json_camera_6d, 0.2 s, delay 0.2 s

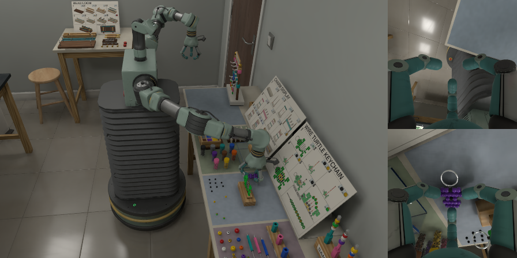R 280 228 1454, -3 79 61, -67 44 -60, 40, tips 0 -30 132, 23 13 132, -23 13 132. L -20 -458 1971, -3 80 61, 83 35 -42, 40, tips 0 28 133, 24 -14 132, -24 -14 132. Base. Camera 1867, 3 -79 -61
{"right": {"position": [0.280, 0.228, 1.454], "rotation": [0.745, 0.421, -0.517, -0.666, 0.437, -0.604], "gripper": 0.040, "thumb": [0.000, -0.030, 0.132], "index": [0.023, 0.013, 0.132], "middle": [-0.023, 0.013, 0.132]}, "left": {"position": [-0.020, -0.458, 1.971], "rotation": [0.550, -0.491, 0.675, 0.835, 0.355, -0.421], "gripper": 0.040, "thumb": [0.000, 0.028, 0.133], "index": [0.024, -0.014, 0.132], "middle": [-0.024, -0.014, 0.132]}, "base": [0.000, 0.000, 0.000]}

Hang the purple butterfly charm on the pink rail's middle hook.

{"right": {"position": [0.289, 0.178, 1.421], "rotation": [0.745, 0.422, -0.517, -0.666, 0.436, -0.604], "gripper": 0.025, "thumb": [0.000, -0.027, 0.130], "index": [0.022, 0.010, 0.131], "middle": [-0.021, 0.011, 0.130]}, "left": {"position": [-0.020, -0.458, 1.972], "rotation": [0.550, -0.490, 0.676, 0.835, 0.354, -0.422], "gripper": 0.040, "thumb": [0.000, 0.028, 0.133], "index": [0.025, -0.014, 0.133], "middle": [-0.024, -0.015, 0.132]}, "base": [0.000, 0.000, -0.001]}
